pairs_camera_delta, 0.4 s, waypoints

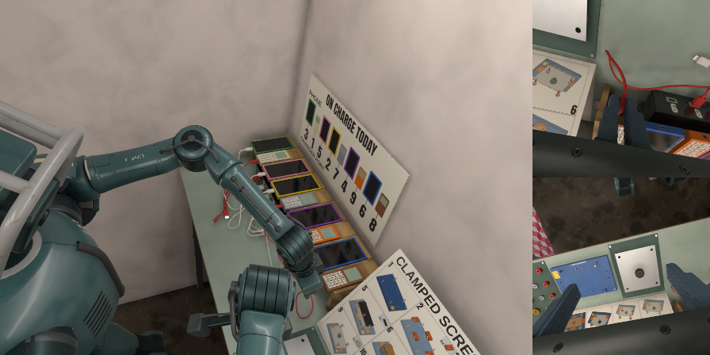R -19 294 567, -9 74 67, -33 -65 68, 110. L 106 269 855, 24 64 73, -35 -65 68, 8. Base. Camera 866, 9 -74 -67

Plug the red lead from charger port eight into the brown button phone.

R: position x=+0 y=+0 z=+0 | L: position x=+4 y=+2 z=+3 rotation rx=+0.1 ry=+0.2 rz=-0.1 grip=-8
